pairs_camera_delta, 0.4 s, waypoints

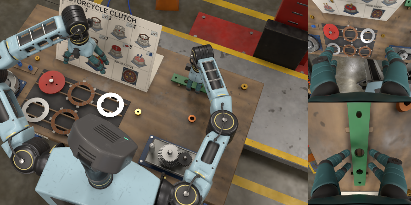R 171 -75 1646, -1 44 90, -38 83 -41, 42, tips 19 -29 131, 19 29 131, -19 29 131, -19 -29 131. L -229 -139 1358, -1 44 90, 96 26 -12, 112, tips 19 66 131, 19 -66 131, -19 -66 131, -19 66 131. Base. Camera 1466, 1 -44 -90

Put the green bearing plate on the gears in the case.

R: position x=+0 y=+1 z=+2 rotation rx=+0.2 ry=-0.2 rz=-0.4 grip=-24 thumb thumb_x=+0 thumb_y=+8 thumb_z=+0 index index_x=+0 index_y=-8 index_z=+0 middle middle_x=+0 middle_y=-8 middle_z=+0 ring ring_x=+0 ring_y=+8 ring_z=+0 | L: position x=+0 y=+0 z=+0 rotation rx=-0.1 ry=-0.2 rz=+0.1 | base forward=+0 left=+0 turn_left=+0.0
